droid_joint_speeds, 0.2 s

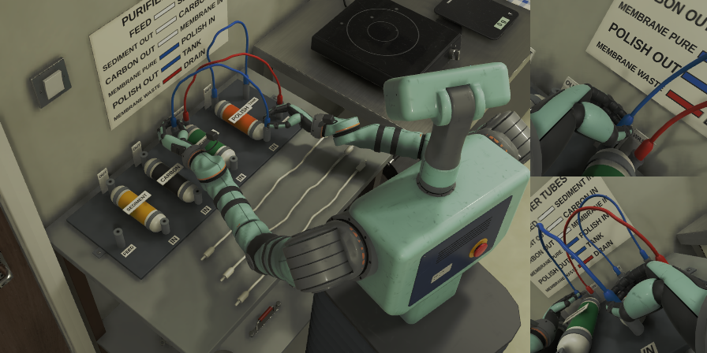R joints 28 26 -37 81 -17 3 135, 566 -45 94, 26 96 -9, 97 -26 5, 10, tips 13 30 104, 17 53 105, 4 53 105. L joints 36 -2 4 57 -78 -16 169, 704 160 95, 84 -52 -13, -53 -85 -6, 10, tips 13 -28 104, 18 -52 105, 3 -51 105. Torso joints 311. Base. Camera -406 698 1411, 50 -37 -78, -58 -81 2

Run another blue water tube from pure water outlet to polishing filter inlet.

[-0.02, 0.00, 0.01, 0.00, -0.01, 0.02, -0.02, 1.00, 0.000, 0.000, 0.000, 0.000, 0.000, 0.000, 0.000, 0.000, 0.000, -0.01, 0.00, -0.01, -0.01, -0.07, -0.01, 0.08, 1.00, 0.000, 0.000, 0.000, 0.000, 0.000, 0.000, 0.000, 0.000, 0.000, 0.000, 0.000, 0.000, 0.00]
